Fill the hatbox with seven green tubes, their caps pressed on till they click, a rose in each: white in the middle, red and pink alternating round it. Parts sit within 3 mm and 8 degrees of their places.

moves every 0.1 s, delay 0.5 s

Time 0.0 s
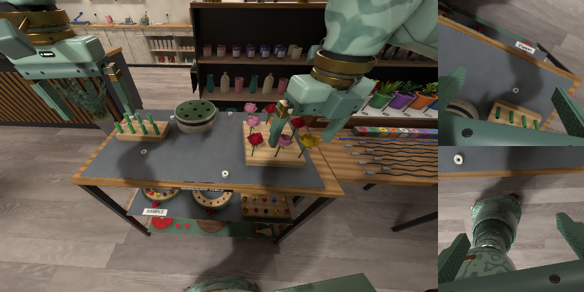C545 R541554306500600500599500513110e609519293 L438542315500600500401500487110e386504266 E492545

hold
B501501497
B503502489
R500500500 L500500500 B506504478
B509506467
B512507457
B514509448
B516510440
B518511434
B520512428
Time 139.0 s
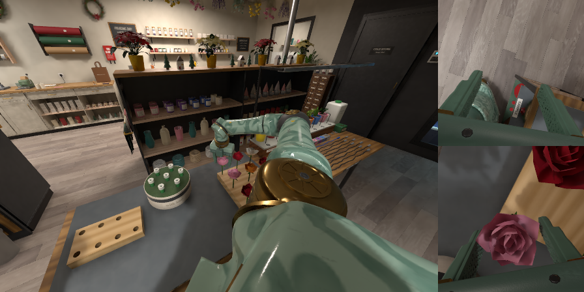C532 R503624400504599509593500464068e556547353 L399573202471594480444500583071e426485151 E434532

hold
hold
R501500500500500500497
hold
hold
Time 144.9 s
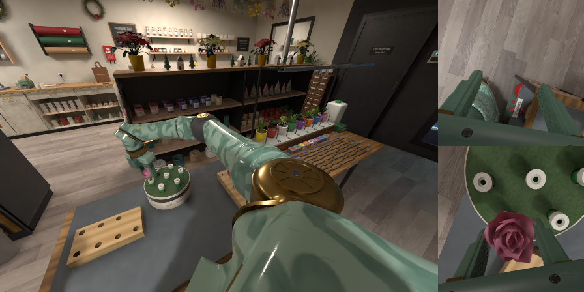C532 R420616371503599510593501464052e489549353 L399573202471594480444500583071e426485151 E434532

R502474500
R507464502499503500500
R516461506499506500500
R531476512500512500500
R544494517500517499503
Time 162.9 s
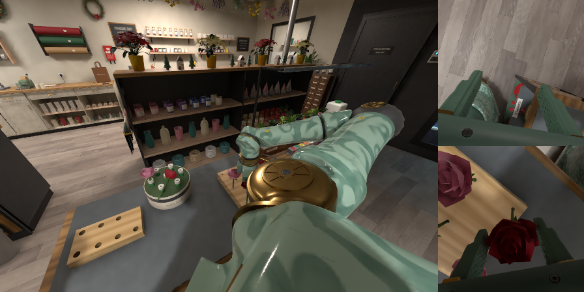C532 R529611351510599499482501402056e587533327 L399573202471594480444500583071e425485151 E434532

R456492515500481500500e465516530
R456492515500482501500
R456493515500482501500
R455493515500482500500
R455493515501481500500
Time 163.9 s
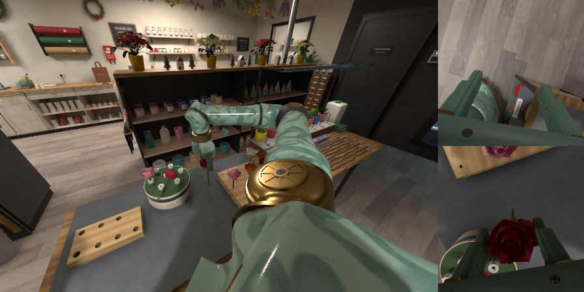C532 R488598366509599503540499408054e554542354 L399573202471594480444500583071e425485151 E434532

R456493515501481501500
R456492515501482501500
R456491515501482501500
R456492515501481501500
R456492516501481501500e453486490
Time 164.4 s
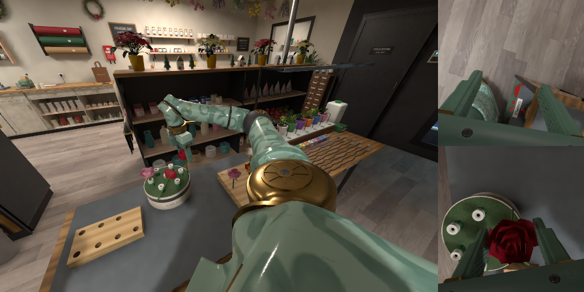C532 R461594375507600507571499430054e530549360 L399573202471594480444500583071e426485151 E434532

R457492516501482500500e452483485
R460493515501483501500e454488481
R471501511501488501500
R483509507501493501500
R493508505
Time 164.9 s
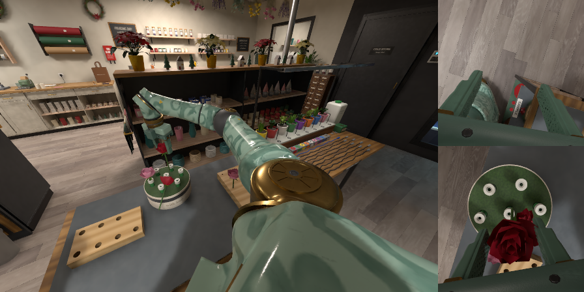C532 R437590382504600508591499459054e506547359 L399573202471594480444500583071e425485151 E434532

R498503503501499501500
hold
R501499500
R501500500
R499506501499500500500
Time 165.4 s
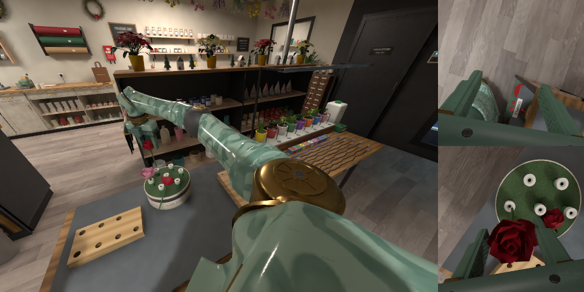C532 R421591388502600509598500481054e484542350 L399573202471594480444500583071e425485152 E434532

R498512501497500501500
R498514501
R499514501
R500518500
R501522500
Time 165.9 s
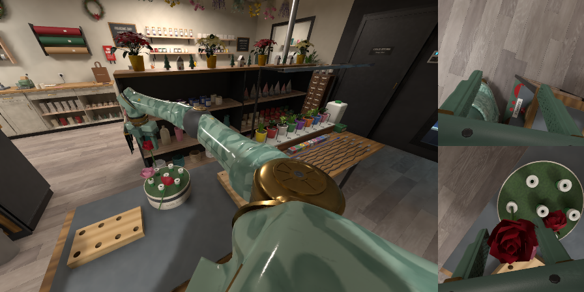C532 R421591389502600510598500481054e484543350 L399573202471594480444500583071e425485151 E434532

R501527500
R501529500
R500529500
R500526499
R500520499
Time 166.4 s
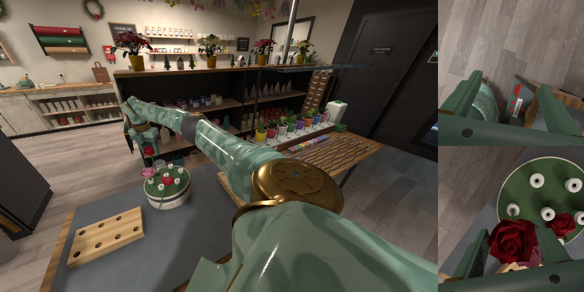C532 R420601389501600507598501481054e482547349 L399573202471594480444500583071e425485151 E434532

R500513500
R501506500
R501502500
R501501500500500500497
R500501500500500499509
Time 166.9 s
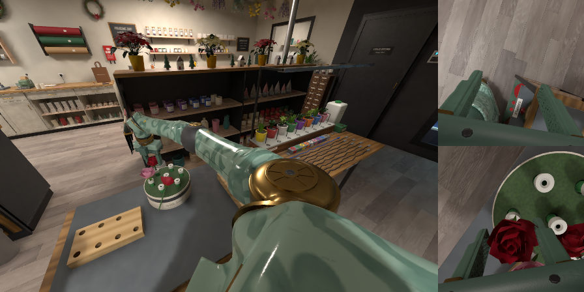C532 R420615389501600507598501481054e481554348 L399573202471594480444500583071e425485151 E434532

hold
R500500500500500500500
hold
hold
R500499500500500500511
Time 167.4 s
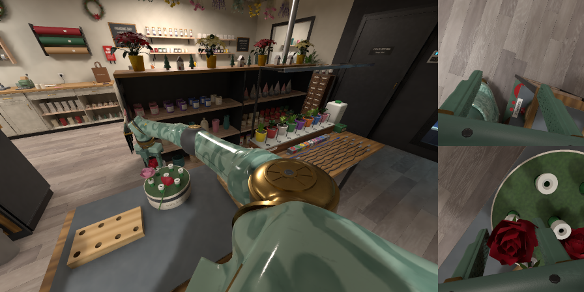C532 R420618389501600507598501481054e481556347 L399573202471594480444500583071e425485151 E434532

hold
R500499499
hold
R501493500
R501481500
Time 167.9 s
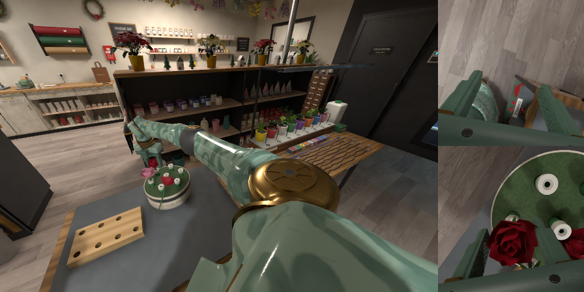C532 R420618389501600507598500481054e480556347 L399573202471594480444500583071e425485151 E434532

R502468498
R505459494499499500500
R513465485498498500500
R525482473497496501500e545501522
R534495464496495501503
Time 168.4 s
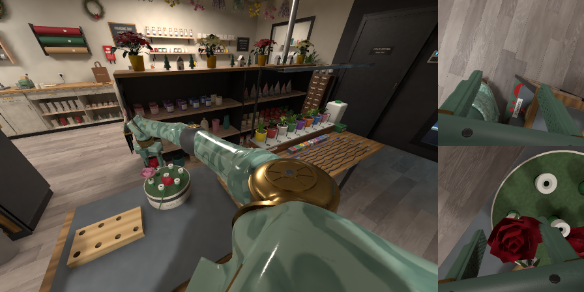C532 R420616389501600507598500481065e480556347 L399573202471594480444500583071e425485151 E434532

R537499461496495500500
R532504465496495499500
R521511476
R510514487498498500500
R504509495498499500500
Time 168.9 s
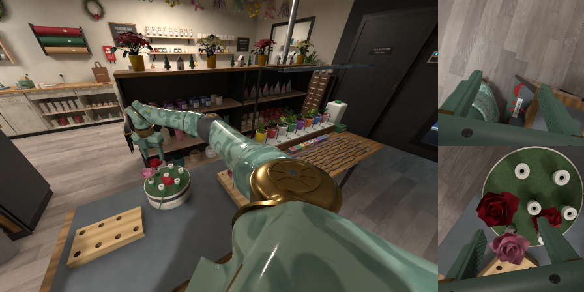C532 R427601380500600505599501485065e493549354 L399573202471594480444500583071e426485151 E434532

hold
hold
R500499499
hold
hold
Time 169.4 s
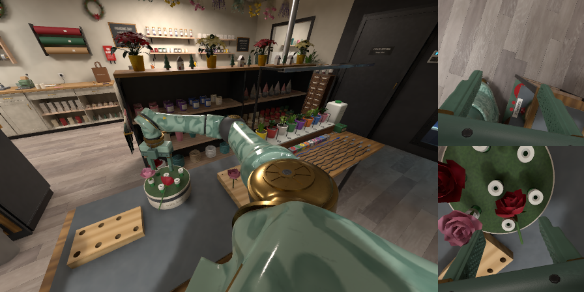C532 R439605367500600501600501492068e511553359 L399573202471594480444500583071e425485151 E434532

hold
R500500500500513500500
R500500499500527500500
R501500499500538500500
R501499500501546500500
R501500500500550499500
R500500500500550500500
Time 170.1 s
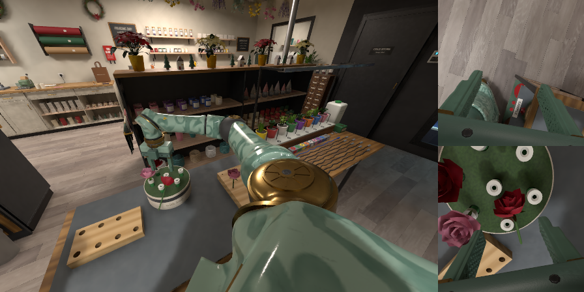C532 R439605367500600500600500491068e511553359 L399573202471594480444500583071e425485151 E434532

R500500500500550500500
R500499499500551500500
R500500499500550499500e498510498
R500500499500550499500
R500500500501550500500
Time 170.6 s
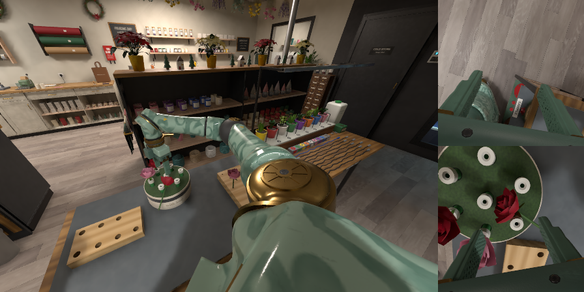C532 R439605367500600500569500428068e510555359 L399573202471594480444500583071e425485151 E434532

R501499500501550500500e501500500
R501499500500551500500
R501499500500551500500e500499500
R500500499500551499500
R500500500500550499500e499500500
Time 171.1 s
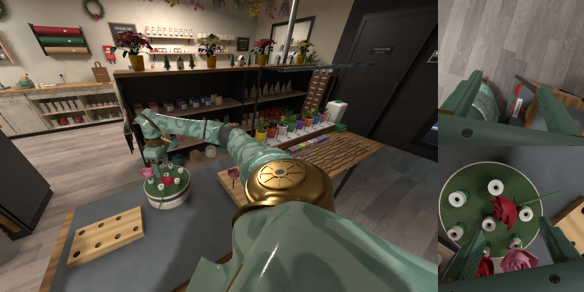C532 R439605367500600500482500402068e510559358 L399573202471594480444500583071e426485151 E434532

R500500500500548500500e500498501
R501501499500543500497
R502509497500527502496
R503518496501510504500
R504520496501501505497
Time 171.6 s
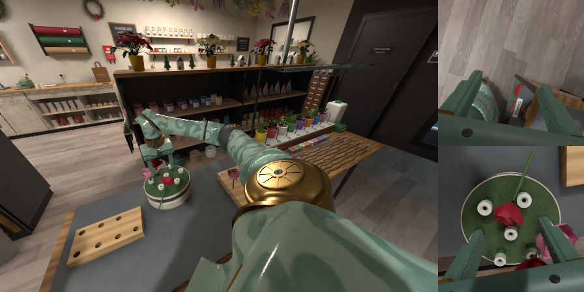C532 R439605367500600500410500457068e510560358 L399573202471594480444500583071e425485151 E434532

R503518496500499505500
R502511497
R501504499500500502500
hold
hold
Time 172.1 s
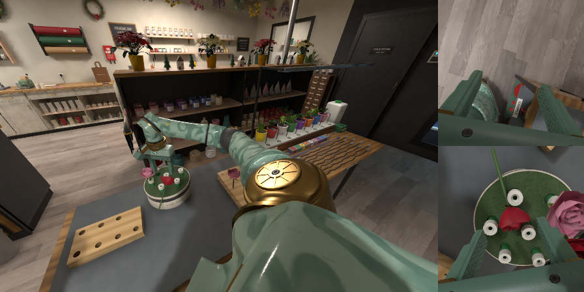C532 R440609366497600500401497516064e512563358 L399573202471594480444500583071e426485151 E434532

R500507500500500499503
R499515500
R499518500500501500500
R499516500
R499513500
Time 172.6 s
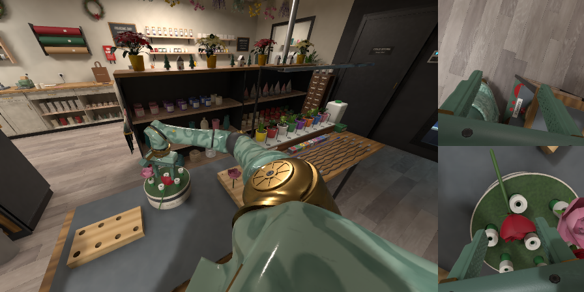C532 R440614365492600500402492515061e517566357 L399573202471594480444500583071e426485151 E434532

R500511500
R500509500
R500509500
R499509500
R499509499
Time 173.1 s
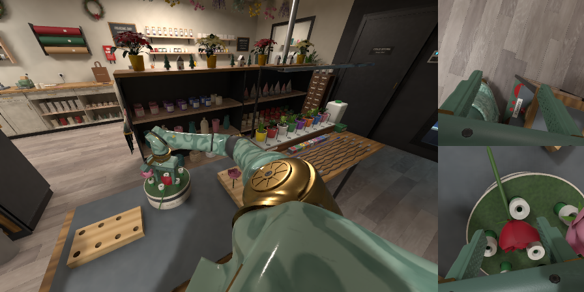C532 R440621365492600500402492516064e516569356 L399573202471594480444500583071e426485151 E434532

R500505499
hold
hold
R500500500500500500497
R500500500500500500496
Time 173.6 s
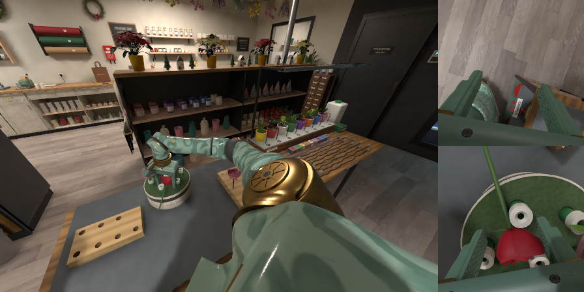C532 R440626366492600500402492516064e515571355 L399573202471594480444500583071e426485151 E434532

hold
R501499500500500500497
hold
hold
R500500500501500500497
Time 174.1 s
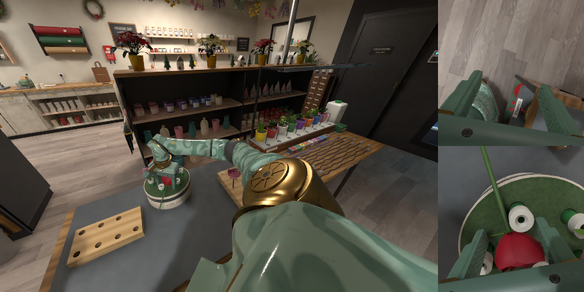C532 R439628365492600500402492516060e515572355 L399573202471594480444500583071e426485151 E434532

hold
R500500499500500500496
R500500499500500500509
R500500500500500500497
R501499500500500500509
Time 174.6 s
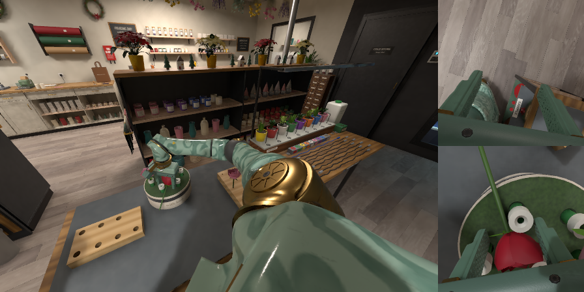C532 R439628366492600500402492516057e515572355 L399573202471594480444500583071e426485151 E434532

hold
hold
R500500500
hold
hold
hold
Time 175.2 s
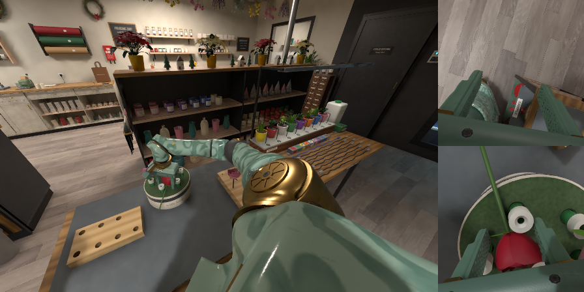C532 R439628365492600501402492516055e515572355 L399573202471594480444500583071e426485151 E434532

R500495499
R500491499
R500489500
R500488500
R501482500
R502476500
R503470500
R503468499
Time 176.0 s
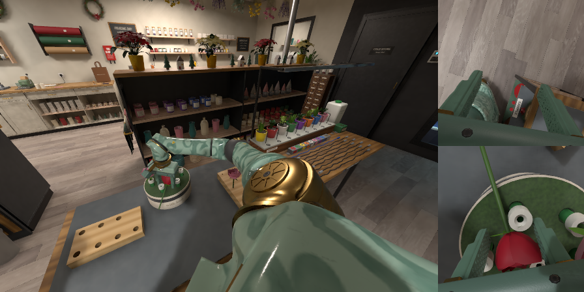C532 R439626365492600501402492516055e515571355 L399573202471594480444500583071e426485151 E434532

R503471499
R503477500499500500500
R501487499
hold
R500500500
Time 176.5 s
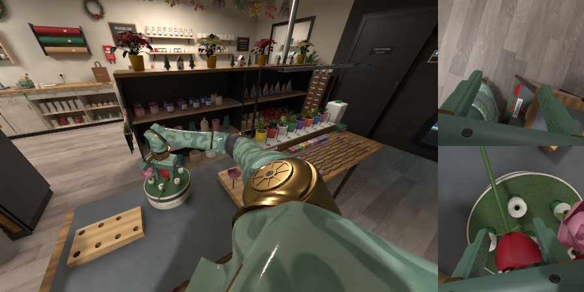C532 R440616365492600501402492516055e516566357 L399573202471594480444500583071e426485151 E434532

hold
hold
hold
R501499500502496500500
R500498500503492499500
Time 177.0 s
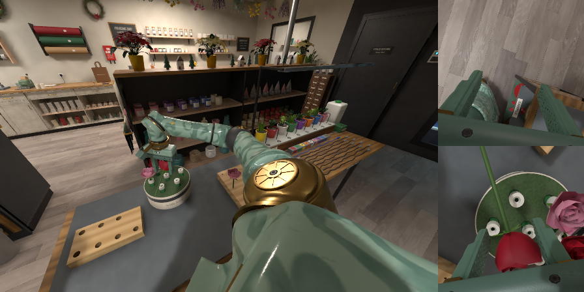C532 R441606365492600500402492516055e516562358 L399573202471594480444500583071e426485151 E434532

R500496500504488499500
R500496500505485499500
R500496501506484500500
R500495501506483500500
R500495501505483500500
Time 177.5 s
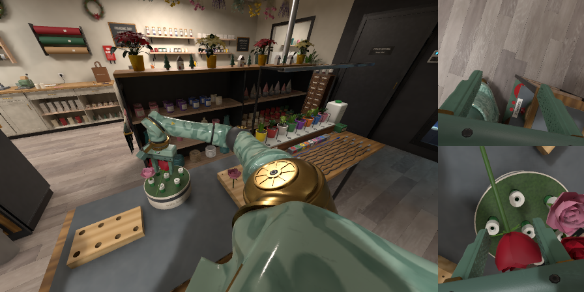C532 R441606365492600502401492512055e516562358 L399573202471594480444500583071e426485151 E434532

R499495500505483501500
R499496500505483501500
R499496500506483501500
R499496500505484502500
R499495500505484502500
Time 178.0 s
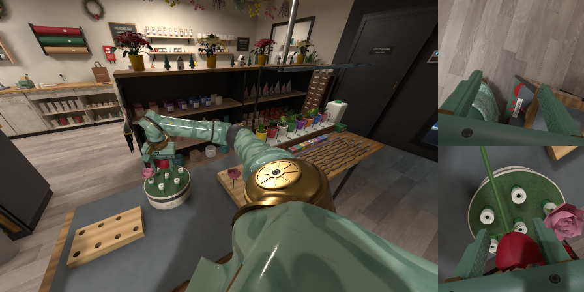C532 R441604366492599509402493483055e516559359 L399573202471594480444500583071e426485151 E434532

R499495500505483502500
R499496500504483503500
R499496500504483503500
R499495500504483503500
R498495499504484504500
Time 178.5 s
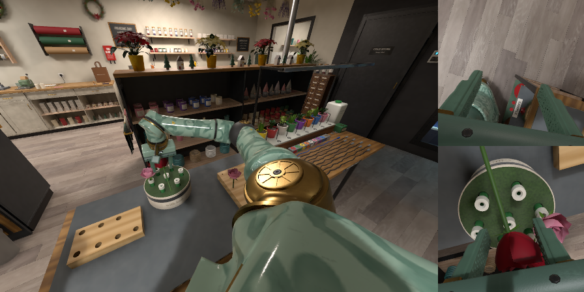C532 R440602366486598515412494453055e519558359 L399573202471594480444500583071e426485151 E434532

R498495499503483504500
R499495499503483504500
R499496499503483504500
R498496499503483505500
R498495499502483505500
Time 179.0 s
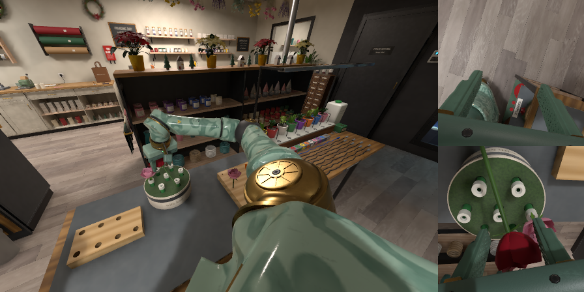C532 R439600366477596517430496429055e524556360 L399573202471594480444500583071e426485151 E434532

R499495498502484505500
R498495498502484505500
R498495498502484506500
R498496498501485508500
R498496498500486510500
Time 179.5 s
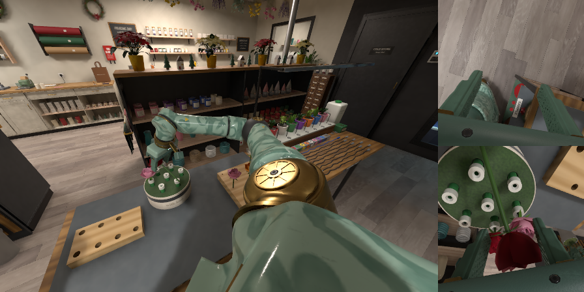C532 R438597365463592513459496409055e529555360 L399573202471594480444500583071e426485151 E434532

R497496498500488512500
R497497498500490513500
R497497497500491513500
R497497497499491514500
R497497497498492514500
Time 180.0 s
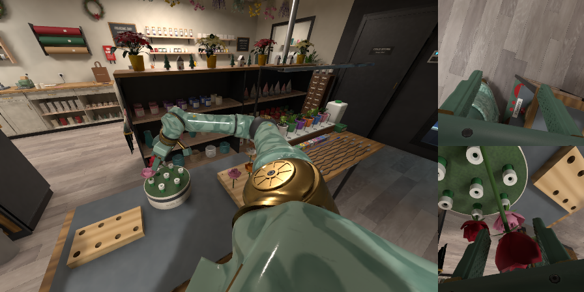C532 R437595364450587503488496401055e536553359 L399573202471594480444500583071e426485151 E434532

R497497497497493515500
R497497497497493515500
R498497497497494515500
R498496497496495515500
R498496497496495515500
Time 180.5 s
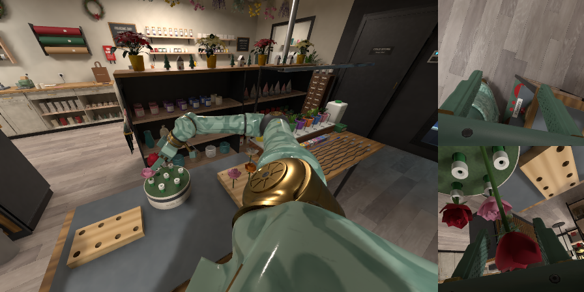C532 R435594363431572491507495400055e544550358 L399573202471594480444500583071e426485151 E434532

R498496497496495514500
R498497497496496511500
R498497498497498508500
R499498499498499505500
hold
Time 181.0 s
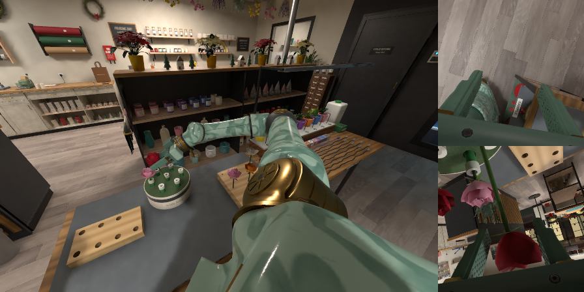C532 R434592361417553480519493402055e548547357 L399573202471594480444500583071e426485151 E434532

hold
R500499499
R500500499
R501504497
R502509496501500501500
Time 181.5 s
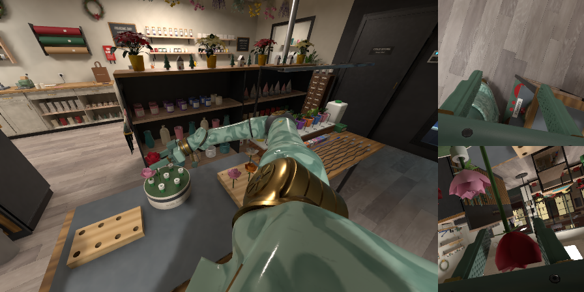C532 R433591361411536473526491404055e548548357 L399573202471594480444500583071e426485151 E434532

R501511497
R500511498
R500512499
R501513500
R501518500
R500523499
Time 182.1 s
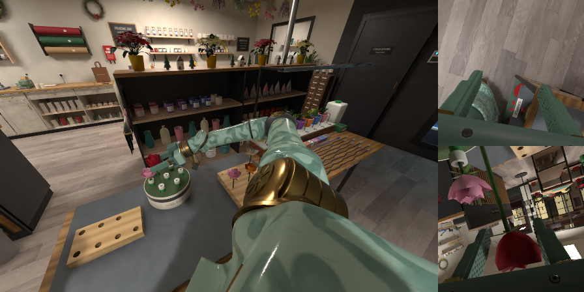C532 R433593360411535473526492404055e548549357 L399573202471594480444500583071e426485151 E434532

R500526499
R500527500
R501526500
R501524500
R500518500
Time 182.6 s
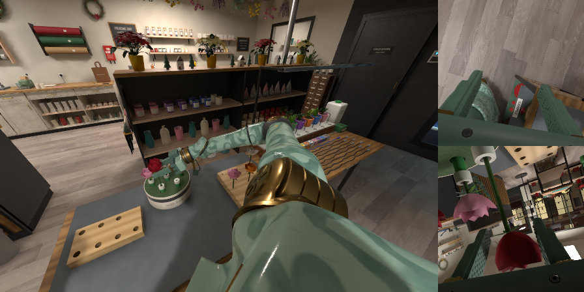C532 R433601359410535473526492404055e546553357 L399573202471594480444500583071e426485151 E434532

R500513499
R500506500
hold
R501500500
hold
